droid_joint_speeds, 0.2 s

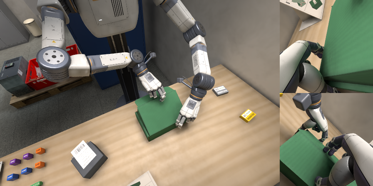R joints 75 6 -116 107 15 -73 103, 444 116 164, 19 8 -98, 89 40 21, 58, tips 15 10 124, 23 83 126, 6 84 125, -10 41 66, -22 39 60. L joints 26 38 -39 80 70 -48 -39, 564 219 65, 3 -5 -100, -64 77 -6, 88, tips 15 5 125, 23 -99 125, 6 -98 125, -10 -40 66, -21 -39 59. Torso joints 869. Base. Camera 824 -21 726, -60 8 -79, 26 96 -11

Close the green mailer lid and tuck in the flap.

[-0.06, 0.02, -0.04, 0.01, -0.22, -0.04, 0.07, 0.41, 0.002, -0.002, 0.005, 0.000, 0.000, 0.000, 0.000, 0.000, 0.000, 0.000, 0.000, 0.000, 0.000, 0.000, 0.000, 0.00, 0.00, 0.00, 0.00, 0.00, 0.00, 0.00, 0.08, 0.000, 0.000, 0.000, 0.000, 0.000, 0.000, 0.000, 0.000, 0.000, 0.000, 0.000, 0.000, 0.000, 0.000, 0.000, 0.001, 0.000, 0.000, 0.00]
